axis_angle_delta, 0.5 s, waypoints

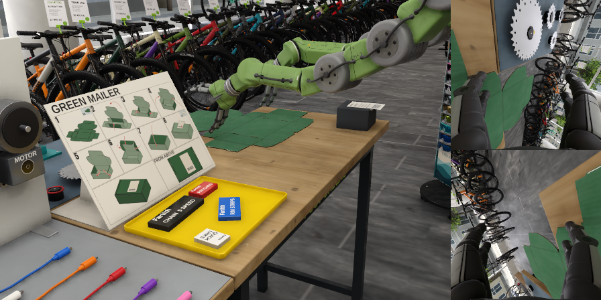R 822 -369 936, 73 -25 -64, -55 35 -76, 126, tips 18 -74 147, 18 74 147, -18 74 147, -18 -74 147. L 831 9 938, 82 -11 -56, 57 6 82, 126, tips 18 74 147, 18 -74 147, -18 -74 147, -18 74 147. Base. Camera -56 1276 1341, 51 -80 -34, -85 -53 -4

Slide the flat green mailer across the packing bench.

right position: 0.1 0.0 -2.8; rotation: 0.22 0.72 0.65 0.8; thumb: 0.0 0.0 0.0; index: 0.0 0.0 0.0; middle: 0.0 0.0 0.0; ring: 0.0 0.0 0.0
left position: 0.1 -0.3 -2.9; rotation: 0.27 0.96 -0.01 0.6; index: 0.0 0.0 0.0; middle: 0.0 0.0 0.0
base: 0.0 0.0 0.0
